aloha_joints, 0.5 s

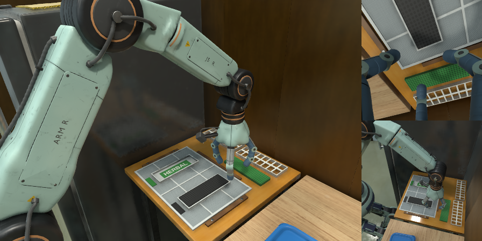R joints 9 18 99 2 51 -38, 471 -80 863, 1 -1 -100, 89 46 1, 71, tips 0 -44 147, 37 22 146, -37 21 146. Torso joints 144. Base. Camera -51 -412 1332, 62 63 -46, 68 -73 -7
[0.165, 0.314, 1.723, 0.036, 0.896, -0.663, 0.50, 0.000, -0.044, 0.147, 0.037, 0.022, 0.146, -0.037, 0.021, 0.146, 0.144, 0.000, 0.000, 0.000]

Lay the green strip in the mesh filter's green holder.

[0.200, 0.483, 1.433, 0.037, 1.021, -0.104, 0.50, 0.000, -0.044, 0.146, 0.037, 0.022, 0.146, -0.038, 0.022, 0.146, 0.144, 0.000, 0.000, 0.000]
